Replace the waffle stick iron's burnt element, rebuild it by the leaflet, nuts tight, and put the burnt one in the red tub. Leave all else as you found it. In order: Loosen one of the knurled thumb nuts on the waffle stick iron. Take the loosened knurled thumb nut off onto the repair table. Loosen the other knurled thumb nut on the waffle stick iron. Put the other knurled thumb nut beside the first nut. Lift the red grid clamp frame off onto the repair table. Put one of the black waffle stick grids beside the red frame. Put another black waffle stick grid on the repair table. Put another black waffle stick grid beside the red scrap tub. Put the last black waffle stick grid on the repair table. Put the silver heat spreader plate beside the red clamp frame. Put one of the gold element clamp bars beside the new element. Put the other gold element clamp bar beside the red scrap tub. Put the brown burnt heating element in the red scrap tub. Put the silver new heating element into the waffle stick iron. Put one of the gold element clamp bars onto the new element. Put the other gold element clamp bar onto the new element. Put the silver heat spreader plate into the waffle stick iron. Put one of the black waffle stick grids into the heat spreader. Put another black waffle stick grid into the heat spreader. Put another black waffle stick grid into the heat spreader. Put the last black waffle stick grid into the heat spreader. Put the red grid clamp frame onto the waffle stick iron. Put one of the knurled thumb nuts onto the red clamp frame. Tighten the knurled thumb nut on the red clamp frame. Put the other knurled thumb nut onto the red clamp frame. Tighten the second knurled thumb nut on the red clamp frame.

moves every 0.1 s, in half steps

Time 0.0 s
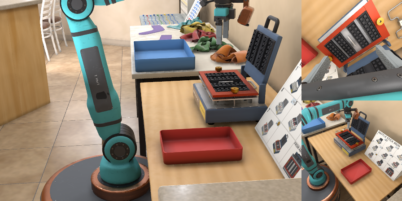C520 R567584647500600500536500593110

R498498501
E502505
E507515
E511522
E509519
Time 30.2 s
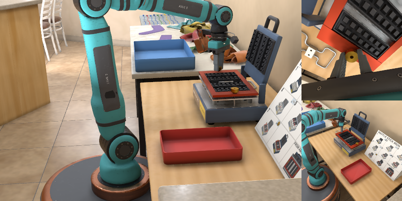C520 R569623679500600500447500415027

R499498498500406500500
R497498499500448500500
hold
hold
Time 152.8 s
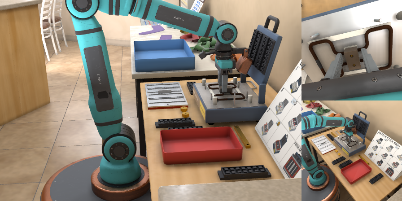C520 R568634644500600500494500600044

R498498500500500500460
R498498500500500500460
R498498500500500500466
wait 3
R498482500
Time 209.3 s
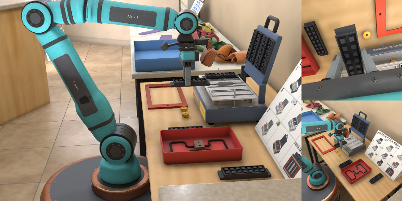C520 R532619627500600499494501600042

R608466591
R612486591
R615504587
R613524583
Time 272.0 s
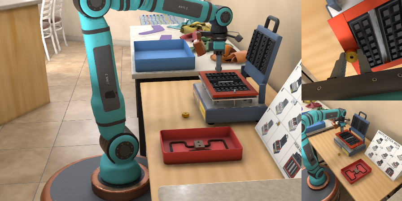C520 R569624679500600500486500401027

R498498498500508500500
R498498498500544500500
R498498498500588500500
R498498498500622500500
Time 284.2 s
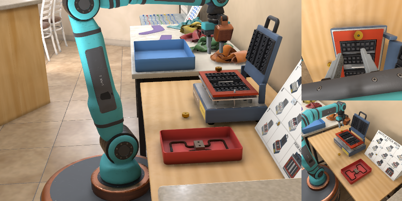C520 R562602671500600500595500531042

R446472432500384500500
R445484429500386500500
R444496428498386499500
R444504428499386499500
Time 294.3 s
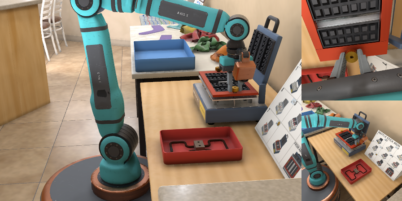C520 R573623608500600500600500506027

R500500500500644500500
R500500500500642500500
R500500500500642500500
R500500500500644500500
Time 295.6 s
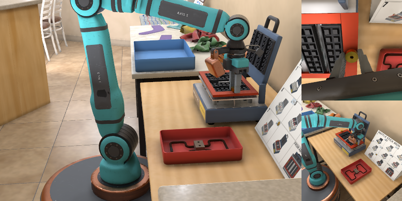C520 R573623608500600500527500404037

hold
hold
R498496501500476500500
R498496501500432500500
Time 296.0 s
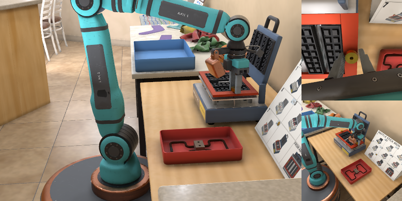C520 R573624608500600500529500404034

R497496501500392500500
R497498501500368500500
R497498501500360500500
R497498500499358499500
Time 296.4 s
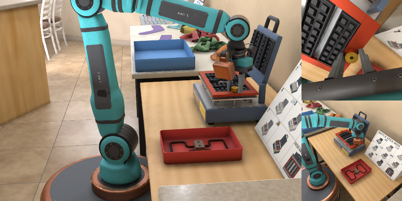C520 R573624608499600500582500443034

R497498499499358498500
R498498501499358498500
R500498500500358500500
R500498500500358500500
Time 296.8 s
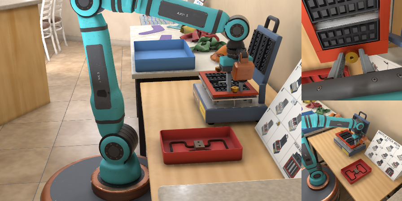C520 R573624608500600500598500521034

R498496500500358500500
R497496501500358500500
R497496500500358500500
R499498501500358500500
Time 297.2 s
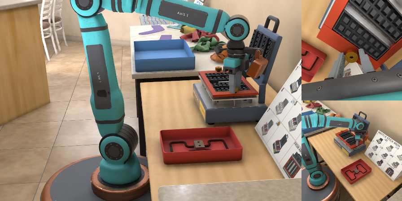C520 R573623608500600500551500586034

R497498499500358500500
R498498501500356500500
R498498500500356500500
R498498500502358500500
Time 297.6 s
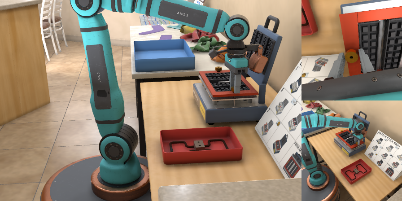C520 R573623608500600499472501596034

R498498499502358501500
R498498499500358500500
R500498500500358500500
R498498501500358500500
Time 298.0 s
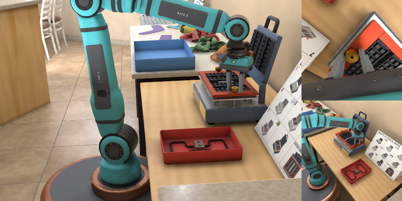C520 R573623608500600500411500546034

R498496501500358500500
R498496501500358500500
R498496500500358500500
R498498500500358500500
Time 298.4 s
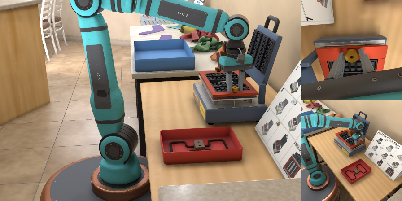C520 R573623608500600500406500466034

R500498500500382500500
R499498502500426500500
R499498501
R497498500499490501500
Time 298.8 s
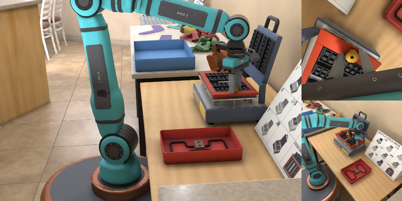C520 R573623608500600500435501424034

hold
hold
R498498501500500500466
hold
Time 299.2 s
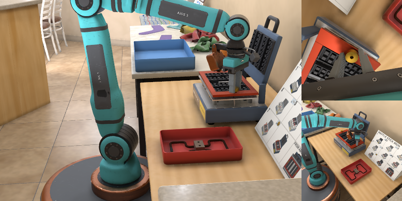C520 R573623608500600500436500423027

hold
hold
R498498501500508500500
R498498501500546500500
R498498501502590499500
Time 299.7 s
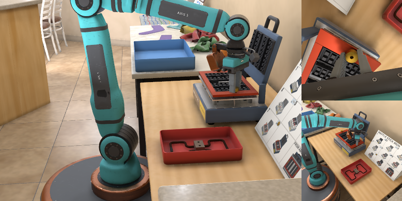C520 R573623608500600500432500427027

R499498501501624499500
R499498502501638498500
R499498502500642500500
R499498502501642498500
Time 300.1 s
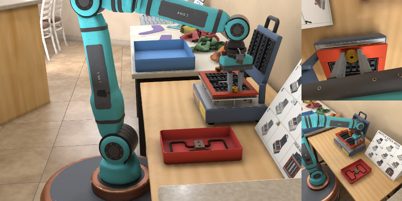C520 R573623608500600500400500492027

R500498502500642498500
R500498502500642498500
R500498500499642498500
R500498500499642498500
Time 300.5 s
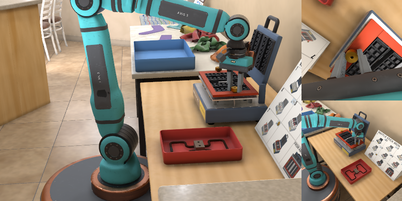C520 R573623608500600500426500567027

R500498500500642500500
R500498500500642500500
R500498500498642499500
R500500500498642500500
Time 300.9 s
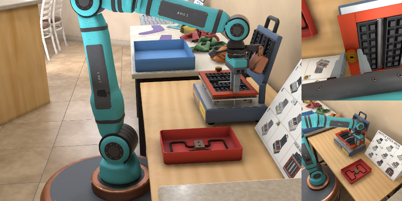C520 R573623608500600500498500600027

R500500500500642500500
R500500500500644500500
R500500500500644500500
R500500500500642500500
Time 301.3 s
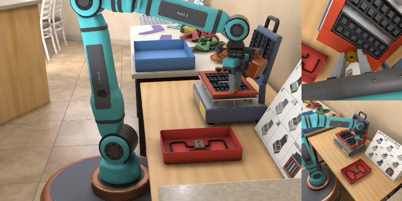C520 R573623608500600501572500569027

R500500500500642500500
R500500500500642500500
R500500500500642500500
R500500500500642500500
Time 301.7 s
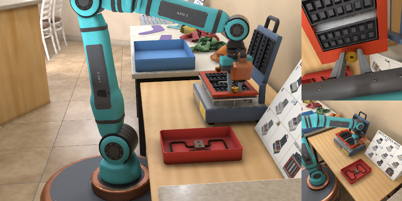C520 R573623608500600500600500495027

R500500500500642500500
R500500500500642500500
R500500500500642500500
R500500500500636500500
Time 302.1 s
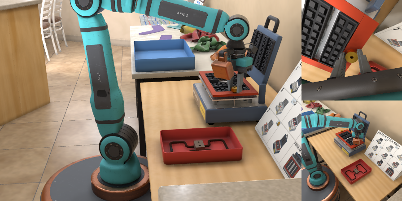C520 R573623608500600500565500424027

R498500499500598500500
R498500499500554500500
hold
hold
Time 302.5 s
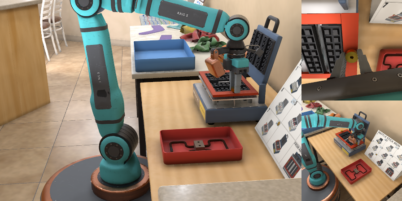C520 R573623608500600500527500404027

hold
hold
R498500499500500500510
R498500499500498500507
hold
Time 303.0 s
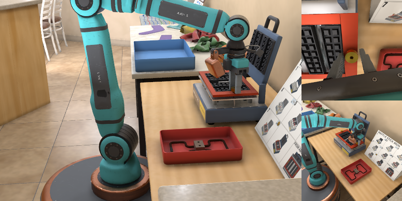C520 R573624608500600500527500404034

hold
R498496501500476500500
R499496502500432500500
R499496502500392500500
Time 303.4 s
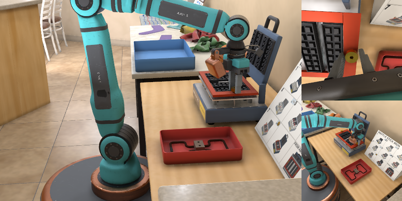C520 R573623608500600500539500408034

R500498500500368500500
R497498501500360500500
R497498500500358500500
R497498499500358500500
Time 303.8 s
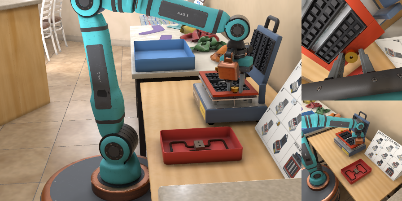C520 R573623608500600500592500461034

R498498501499358498500
R498498500500358498500
R498498500500358498500
R498498500500358500500
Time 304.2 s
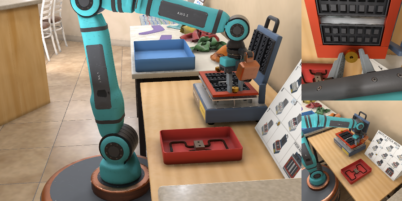C520 R573623608500600500591500541034

R498498499500358500500
R499498502500356500500
R499498501500356500500
R498498501500358500500
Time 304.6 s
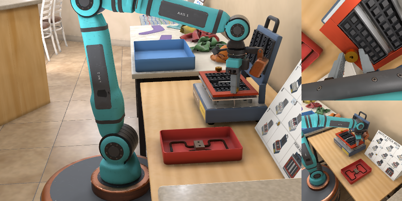C520 R573623608500600500532500595034

R498498501500358500500
R498498500500358498500
R498498500500358498500
R498498499500358500500
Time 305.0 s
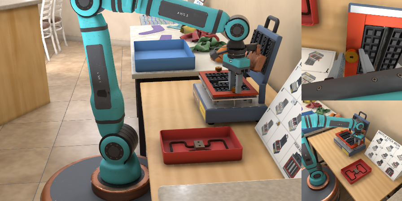C520 R573624608500600500453500588034

R498498499500358500500
R497498500500358500500
R498498501500358500500
R498498501500358500500
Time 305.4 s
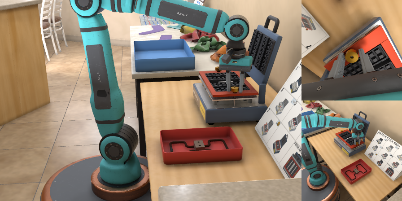C520 R573624608501600500404501527034

R500498500501358502500
R498498500500358502500
R498498500500358500500
R497498501500382500500
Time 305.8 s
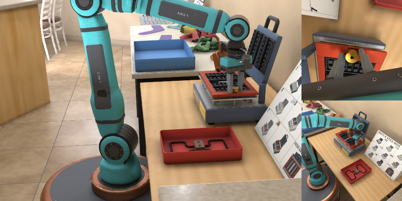C520 R573624608500600500415500448034

R497498501500426500500
hold
hold
hold
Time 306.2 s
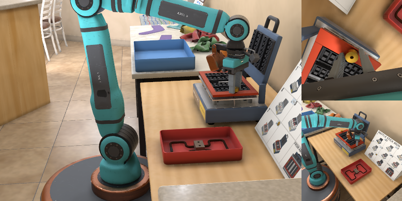C520 R573624608500600500436500423034

hold
R500496500499500498466
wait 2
R500498500500500500500
R500498500500506500500
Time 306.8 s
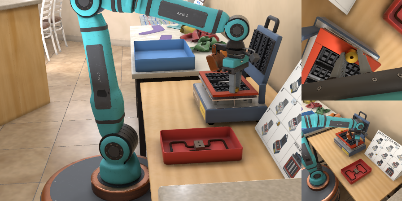C520 R573624608500600500436500423027

R500498500500544500500
R500498500500590500500
R499498501500624500500
R499498502500638500500
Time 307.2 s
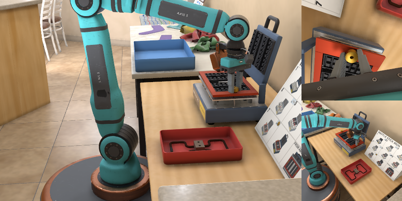C520 R573624608500600500412500453027

R500498500500642500500
R500498500500644500500
R500498500500644500500
R500498500500644500500
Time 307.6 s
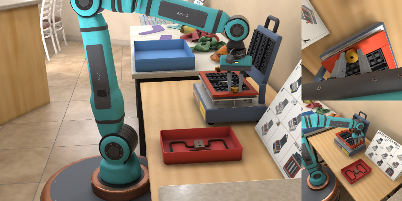C520 R573624608500600500405500532027

R500498500500644500500
R500498500500644500500
R500498500500644500500
R500498500501644498500
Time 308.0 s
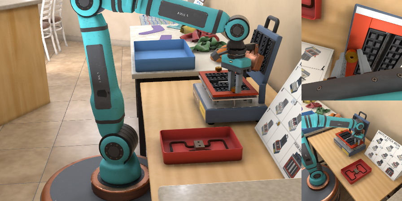C520 R573624608500600500458500591027

R500498500501644498500
R500498500500644498500
R500498500500642498500
R500498500500642498500
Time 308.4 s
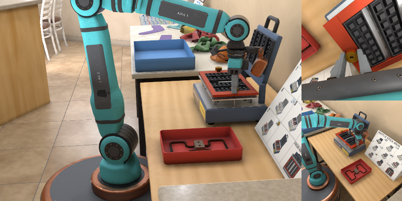C520 R573624608500600500538500593027

R500498500499644498500
R500498500499644498500
R500498500500644500500
R500498500500644500500
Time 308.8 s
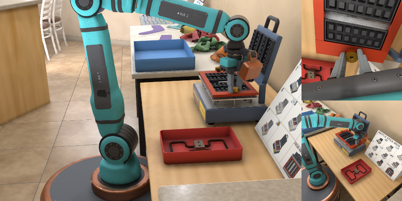C520 R573624608500600500593500536027

R500498500500644500500
R500498500500644500500
R500498500500644500500
R500498500500644500500
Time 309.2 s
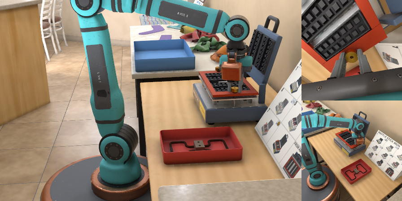C520 R573624608500600500590500456027

R500498500500644500500
R500498500500636500500
R500498500500598500500
hold
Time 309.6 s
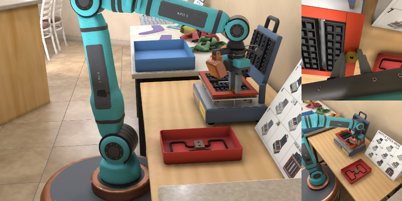C520 R573624608500600500535500406027

hold
hold
R500498500500502500500
hold
hold
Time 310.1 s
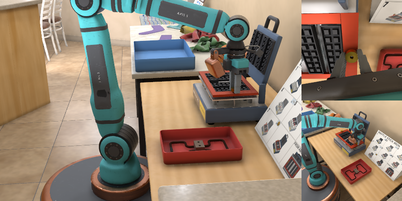C520 R573624608500600500527500404027

hold
R500498500500500500510
R500498500500500500507
hold
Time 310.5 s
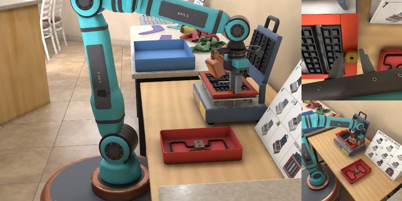C520 R573624608500600500527500404034

hold
R498498501500476500500
R498498501500432500500
R498498501500390500500
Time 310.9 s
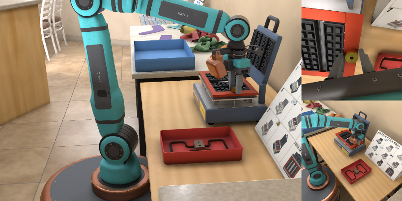C520 R573624608500600500546500411034

R497498501500368500500
R497498501500360500500
R497498500499358499500
R497498499499358498500
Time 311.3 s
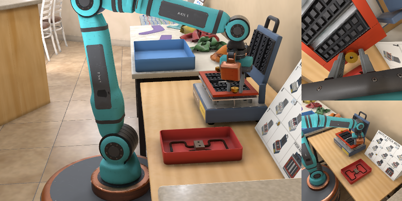C520 R573624608500600500596500471034

R498496501499358498500
R498496500500358500500
R500498500500358500500
R498498500500358500500
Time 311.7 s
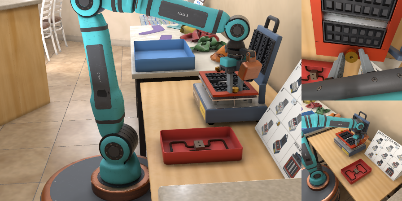C520 R573624608500600500587500550034

R498498499500358500500
R497498500500358500500
R499498501500358500500
R498498501502358499500
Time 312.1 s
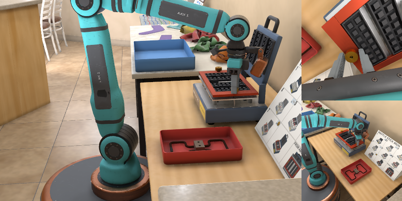C520 R573624608500600500523500597034

R498498501502358499500
R498498500500358500500
R498498500500358500500
R498498499500356500500
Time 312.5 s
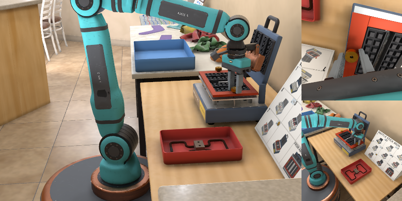C520 R573624608500600500445500583034

R498498499500358500500
R498498499500358500500
R498498501500358500500
R498498501500358500500
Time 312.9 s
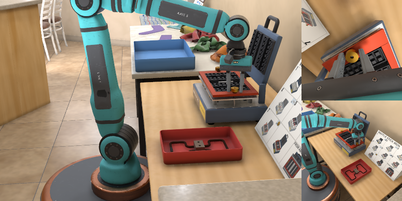C520 R573624608500600500401500517034

R498498501500358500500
R498498500500358500500
R498498500500358500500
R500498500500382500500
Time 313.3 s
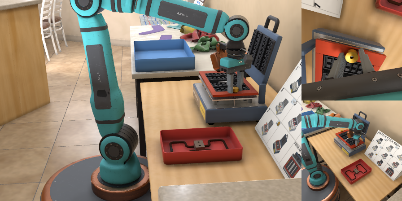C520 R573624608501600500420501440034

R499498502500424500500
hold
hold
hold
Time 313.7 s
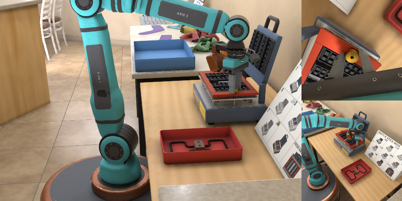C520 R573624608501600500436501423034

hold
R499498498500502500466
hold
hold
hold
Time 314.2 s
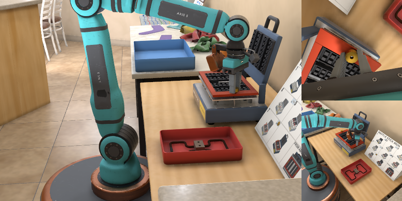C520 R573624608500600500436500423026

R498498501500506500500
R498498501500544500500
R498498501500590500500
R499498501500624500500
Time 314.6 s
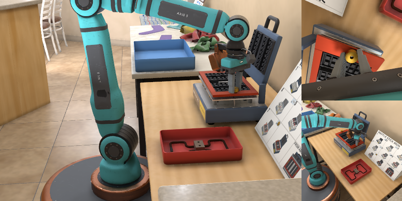C520 R573624608500600500416500445026

R499498502500638500500
R499498502500640500500
R499498502500642500500
R500498500500642500500
